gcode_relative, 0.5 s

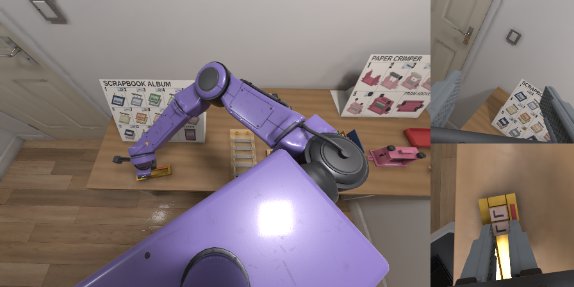R 429 125 834, 12 30 -95, 93 -36 0, 19. L 329 435 1261, 96 -27 -7, -23 -92 32, 94. Base. Head -33 64. Camera 100 -35 1527, 37 -24 -90, -54 -84 0

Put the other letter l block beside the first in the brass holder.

T1 G91 G1 X0.4 Y0.5 Z0.7 A0.0 B0.0 C0.0 S34.2
